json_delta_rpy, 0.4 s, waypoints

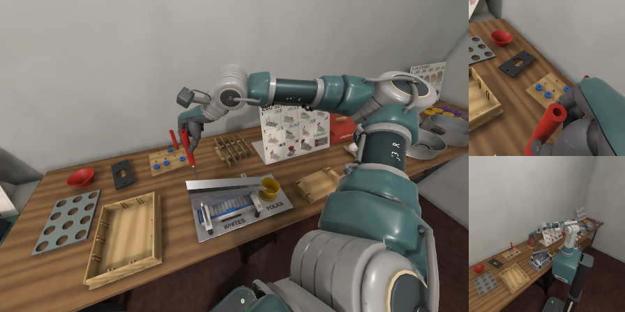R 485 -139 316, -6 32 -95, 97 24 2, 5, tips 16 32 124, 16 60 125, 6 45 62, -10 43 56, -22 42 51. Base. Head -35 45. Camera 119 -51 626, 58 -40 -71, -57 -82 0

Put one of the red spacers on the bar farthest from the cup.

{"arm": {"position": {"x": 0.0, "y": 0.2, "z": -6.7}, "grip": 0.00, "thumb": {"thumb_x": 1.9, "thumb_y": 16.9, "thumb_z": -5.9}, "index": {"index_x": 2.3, "index_y": -15.8, "index_z": -5.8}, "middle": {"middle_x": -0.1, "middle_y": 0.2, "middle_z": 0.7}, "ring": {"ring_x": -0.1, "ring_y": 0.3, "ring_z": -0.1}, "little": {"little_x": 0.8, "little_y": -1.1, "little_z": 1.2}}, "base": {"forward": 0.1, "left": 0.4, "turn_left": 0.0}}
